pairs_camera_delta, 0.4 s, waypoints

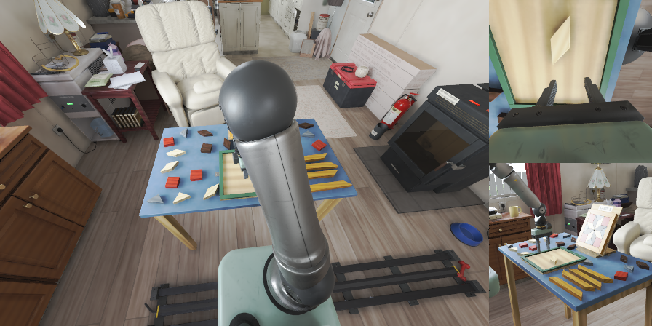R 0 33 759, 2 62 79, 22 77 -60, 54. Base. Camera 688, 0 -62 -78

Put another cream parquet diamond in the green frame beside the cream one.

position x=-143 y=+63 z=-34 rotation rx=-0.1 ry=-10.7 rz=-11.6
